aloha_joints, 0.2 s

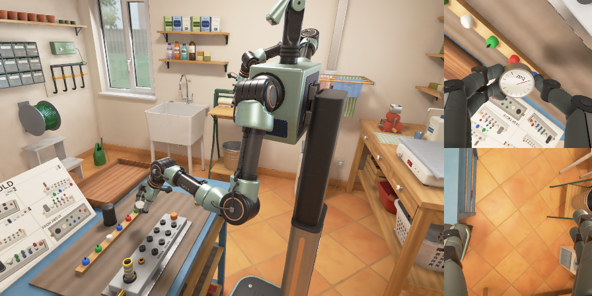R joints 1 119 137 -95 61 -58, 434 -366 444, 41 -15 -90, 32 -90 30, 126, tips 0 -75 146, 12 74 147, -12 74 147. L joints -10 20 111 13 -68 -33, 492 332 122, 53 5 -84, -65 66 -37, 34, tips 0 26 145, 12 -24 146, -12 -26 146. Torso joints 907. Base. Camera -191 931 745, 43 -81 -39, -88 -48 3
[-0.168, 0.350, 1.932, 0.225, -1.187, -0.572, 0.27, 0.000, 0.026, 0.145, 0.012, -0.024, 0.146, -0.012, -0.026, 0.146, 0.023, 2.078, 2.395, -1.655, 1.056, -1.020, 1.00, 0.000, -0.075, 0.146, 0.012, 0.074, 0.147, -0.012, 0.074, 0.147, 0.907, 0.000, 0.000, 0.000]

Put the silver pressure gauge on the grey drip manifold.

[-0.170, 0.348, 1.936, 0.222, -1.188, -0.572, 0.15, 0.000, 0.013, 0.141, 0.012, -0.015, 0.143, -0.012, -0.015, 0.144, 0.029, 2.062, 2.397, -1.660, 1.070, -1.022, 1.00, 0.000, -0.075, 0.146, 0.012, 0.074, 0.147, -0.012, 0.074, 0.147, 0.907, -0.003, 0.023, 0.105]
